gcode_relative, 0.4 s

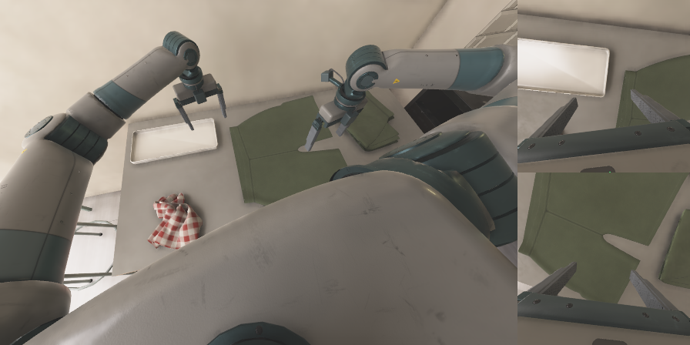R 328 -404 178, 0 0 -100, 0 -100 0, 128. L 630 -69 149, 0 0 -100, 0 -100 0, 128. Base. Head -28 65. Camera 111 -24 686, 37 -20 -91, -46 -89 1

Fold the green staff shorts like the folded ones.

T1 G91 G1 X-0.7 Y-2.7 Z-1.0 A0.0 B0.1 C0.0 S128.0
T2 G91 G1 X-0.7 Y-2.7 Z0.3 A0.0 B0.1 C0.0 S128.0
M100 (base) -21.5 -80.0 -3.3
